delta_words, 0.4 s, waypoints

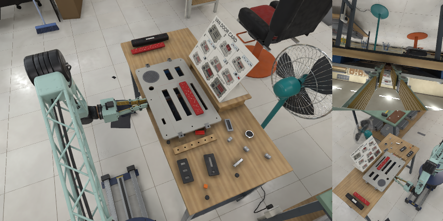R -138 1008 746, 95 8 30, -30 0 95, 25. Base. Camera 1036, 0 82 57, 100 0 0

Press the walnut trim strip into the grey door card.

R left 29 away 75 ccw 1 close 15 B500500500
